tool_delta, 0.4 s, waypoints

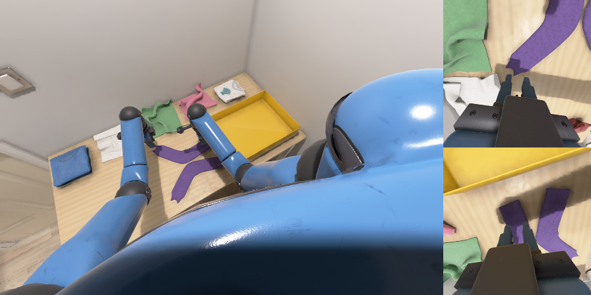R -97 759 422, 1 100 0, 44 0 -90, 25. L -355 759 405, 0 100 0, 27 0 -96, 24. Base. Camera 851, 0 89 45, 100 0 0

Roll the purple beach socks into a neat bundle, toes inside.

R489503500500500500500 L500500500500500500500 B503490500
